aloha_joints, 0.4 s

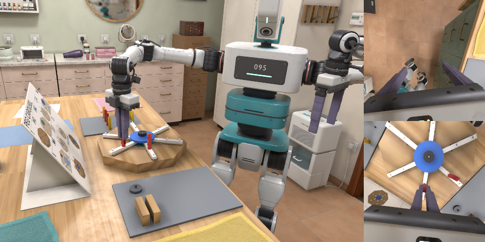R joints 104 57 -104 78 -83 89 34, 519 -409 983, 0 -1 -100, 24 97 -1, 11. L joints 112 58 -85 118 112 -106 -54, 364 248 1107, 0 0 -100, 89 -45 0, 115. Torso joints 383. Base. Camera 1314 146 1442, -86 -35 -38, -39 92 5
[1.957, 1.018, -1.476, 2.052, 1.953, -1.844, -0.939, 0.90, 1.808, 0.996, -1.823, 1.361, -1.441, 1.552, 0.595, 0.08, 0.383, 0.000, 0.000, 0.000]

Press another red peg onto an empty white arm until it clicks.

[1.957, 1.019, -1.475, 2.053, 1.954, -1.844, -0.939, 0.90, 1.807, 0.998, -1.820, 1.357, -1.435, 1.551, 0.588, 0.20, 0.384, 0.000, 0.000, 0.000]
